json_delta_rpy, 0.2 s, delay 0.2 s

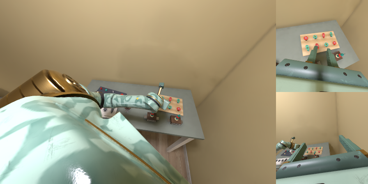R 355 -279 444, 75 66 -7, 66 -75 1, 110. L 426 186 201, 71 8 -70, 11 -99 1, 30. Base. Head 45 50. Camera 74 55 686, 45 46 -77, 71 -70 0

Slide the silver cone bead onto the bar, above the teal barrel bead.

{"left": {"position": {"x": -19.8, "y": 46.4, "z": 0.6}, "rotation": {"roll": -0.1, "pitch": -0.3, "yaw": 5.0}, "grip": 0.30}}
